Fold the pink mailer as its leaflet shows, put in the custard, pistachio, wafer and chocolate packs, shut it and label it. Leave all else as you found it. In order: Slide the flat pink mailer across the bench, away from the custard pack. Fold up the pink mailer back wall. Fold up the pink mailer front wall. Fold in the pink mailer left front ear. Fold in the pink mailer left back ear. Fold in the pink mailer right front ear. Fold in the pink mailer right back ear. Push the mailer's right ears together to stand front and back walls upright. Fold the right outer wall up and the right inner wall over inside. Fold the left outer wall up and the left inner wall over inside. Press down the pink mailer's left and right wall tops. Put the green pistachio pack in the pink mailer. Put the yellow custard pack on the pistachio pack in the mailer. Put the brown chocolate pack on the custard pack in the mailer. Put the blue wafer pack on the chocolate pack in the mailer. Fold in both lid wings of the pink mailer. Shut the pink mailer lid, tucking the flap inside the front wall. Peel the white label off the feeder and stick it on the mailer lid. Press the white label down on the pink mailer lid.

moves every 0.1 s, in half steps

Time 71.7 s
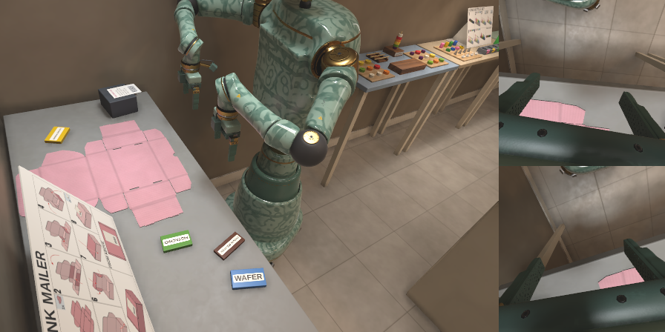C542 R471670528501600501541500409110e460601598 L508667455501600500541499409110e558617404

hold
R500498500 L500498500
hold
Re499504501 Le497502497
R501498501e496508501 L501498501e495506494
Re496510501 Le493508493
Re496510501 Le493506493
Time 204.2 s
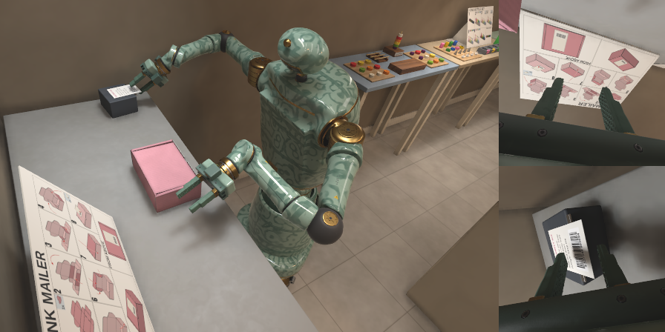C542 R411676550426563474551576540027e500641618 L484663390428531438566500425050e575656375

R500482500499500501460
R497480497499500501480
R497496497
R499498499
R499494499501500499500
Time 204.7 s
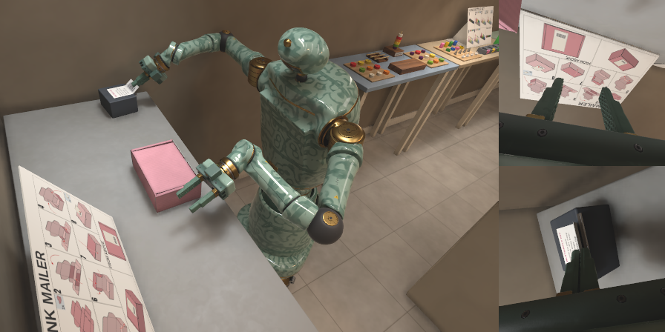C542 R410673550426562474550577540000e499641618 L484663390428531438566500425050e575656375

R495474494
R492452491
R488440490
R489436488
R499432482500504500500
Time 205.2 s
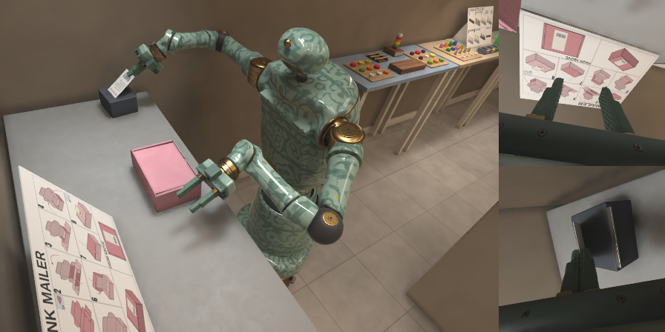C542 R408659547426562474551576540000e495640615 L484663390428531438566500425050e575656375

R511432468500508500500
R520446446500510500500
R528466427500512500500
R540484417500510500500e449482451 Le500502500
R549490408
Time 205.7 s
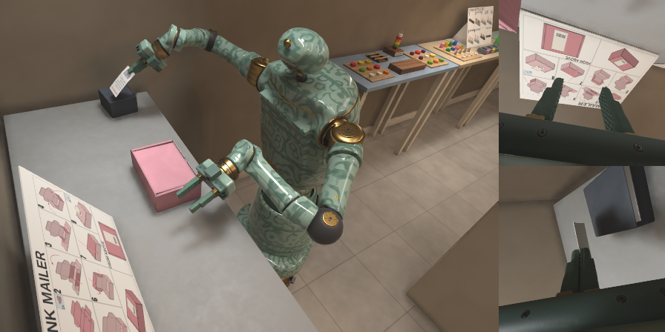C542 R415649529424562481554576535000e483637605 L484663390428531438566500425050e575656375

R553492410
R554498409500500500500
R556496407
R554496409e459466424
R554496409e463462417
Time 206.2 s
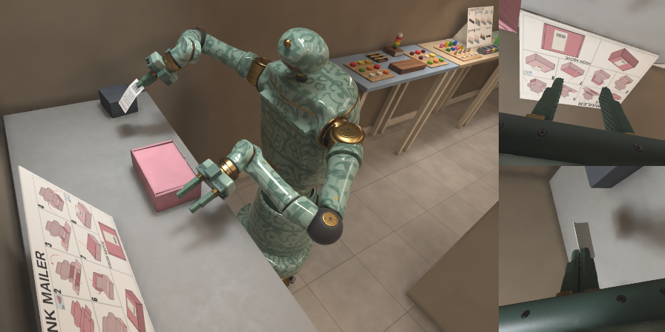C542 R429648504424562481554577535000e470630587 L484663390428531438566500425050e574656375

R556494410
R556496407500502500500
R554498409
R554502409
R553504410
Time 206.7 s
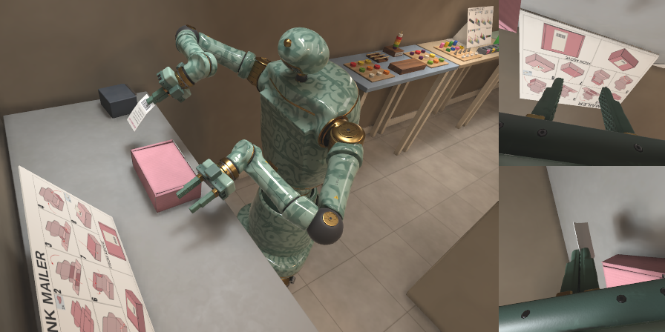C542 R443648478424562482554577535000e464620559 L484663390428531438566500425050e575656375

R553508410
R553512407500502500500
R553514407
R551512408
R551512408497500500500
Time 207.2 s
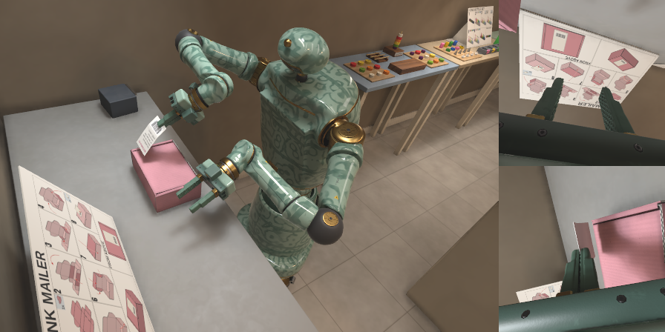C542 R457651453423562484555576534000e468613530 L484663390428531438566500425050e575656375

R548510414
R530506447500500500500e522506444
R512502483
hold
hold
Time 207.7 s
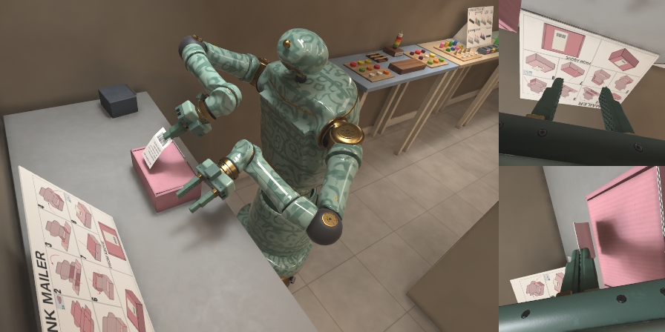C542 R462653444423562484555577534000e473613517 L484663390428531438566500425050e574656375

hold
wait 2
L500500500
hold
L503500500
hold
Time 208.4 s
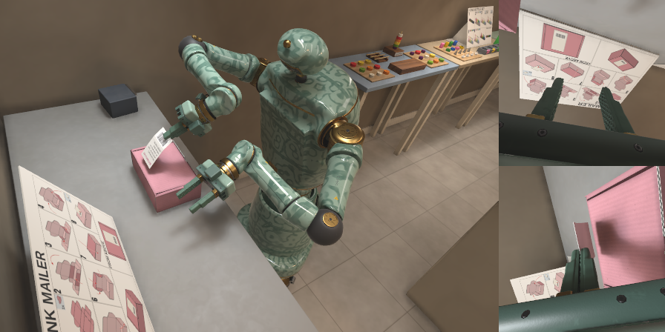C542 R462653444423562484555577534000e473613517 L484663390428531438566500425050e575657375

hold
R497522500
R496544501
R507548507
R521538513
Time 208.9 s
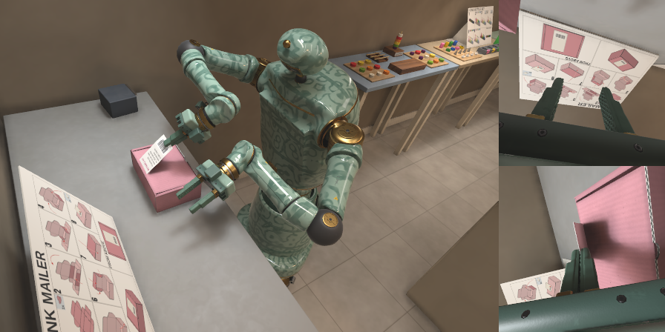C542 R463661444423562484555577534000e472616517 L484663390428531438566500425050e575657375

R525534515
R519536512500502497500
R512536508506502489500
R510534505512500481500
R504526502517500474500
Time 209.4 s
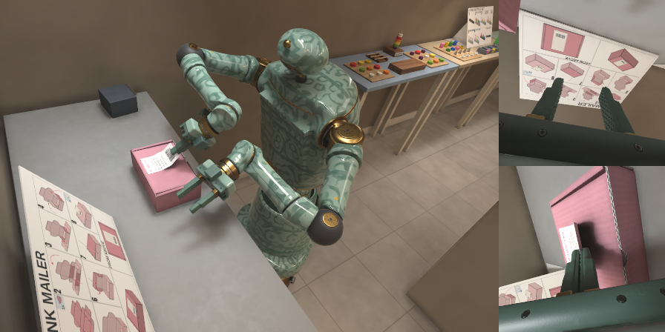C542 R467671447430570488562569538000e472619516 L484663390428531438566500425050e575657375

R500516500518500470500
R496506498520500468500
R494498497518500470500e499514496
R494496497518500470500
R496496498517500471500
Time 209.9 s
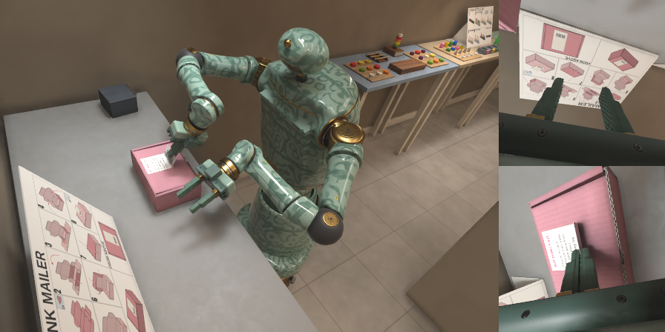C542 R465672446454588502579540547000e471623514 L484663390428531438566500425050e575656375

R499498499511500482500
R500498500503500494514
hold
hold
hold
R500498500
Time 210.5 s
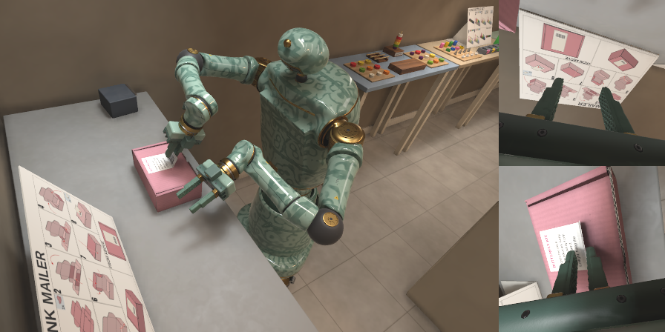C542 R465672446458591505581534548014e472623513 L484663390428531438566500425050e575656375

R493502496
R486508491
R488516492
R490518495
R496508498
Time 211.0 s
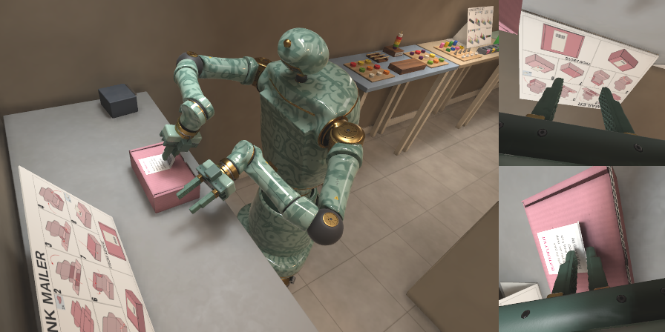C542 R463674444458591505581534548014e472625512 L484664390428531438566500425050e575656375

R504498502
R510480505
R512464508
R517458512
R514464512
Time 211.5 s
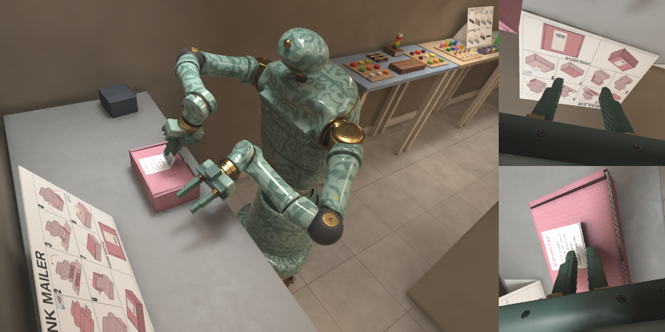C542 R465668446458591505580535548014e472620513 L484663390428531438566500425050e575656375

R483476499
R448492485501500499496
R437510479
R443522477500500500490
R451536477
